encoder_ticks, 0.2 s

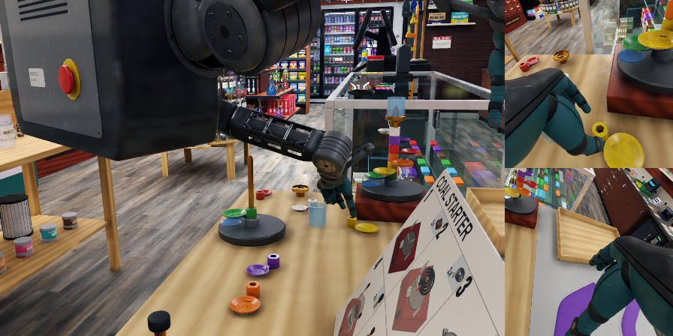R joints 18 138 -27 135 100 -25 35, 404 -399 339, 0 0 -100, 100 0 0, 96, tips 15 -12 123, 21 106 124, 4 106 125, -13 107 122. L joints 62 7 -93 73 23 -87 144, 603 -6 51, 35 -21 -91, -50 -86 0, 27, tips 15 -18 125, 15 -76 126, 6 -44 74, -10 -41 66. Torso joints 420. Base. Camera -326 -595 437, 69 68 -25, 70 -71 -2
2252,3613,1737,3589,3186,1763,2448,96,15,-12,123,21,106,124,4,106,125,-13,107,122,2756,2131,985,2880,2309,1057,3689,27,15,-18,125,15,-76,126,6,-44,74,-10,-41,66,420,0,0,2048

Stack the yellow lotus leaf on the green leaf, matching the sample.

2252,3613,1737,3589,3186,1763,2448,96,15,-12,123,21,106,124,4,106,125,-13,107,122,2743,2106,980,2828,2295,1083,3687,21,15,-20,125,15,-75,126,6,-43,74,-10,-41,67,420,0,0,2048
